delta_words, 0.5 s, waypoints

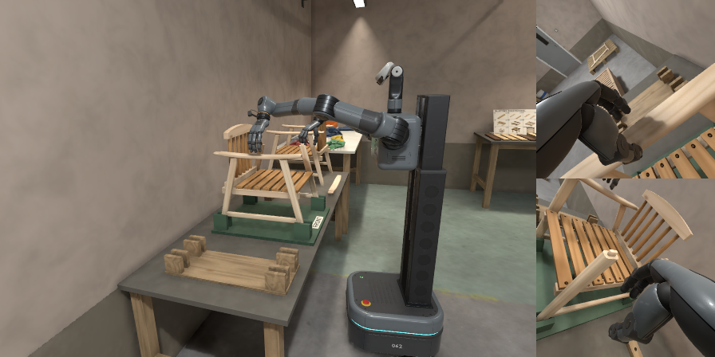R 237 325 1894, -8 100 -6, -92 -10 -39, 54, tips 16 11 124, 27 81 125, 6 82 124, -16 82 121. L -66 269 1482, 0 100 0, 36 0 93, 53, tips 17 -12 124, 27 -81 125, 6 -82 125, -16 -82 121. Base. Camera 703, -1 27 96, 100 4 0

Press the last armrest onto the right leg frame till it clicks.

R right 52 down 74 away 79 tipaway 1 cw 10 tipright 1 open 1t500500500i500500500m500500500r500500500 L right 33 up 64 near 46 cw 17 open 1t500501500i500500500m500499500r500500500 B500500500
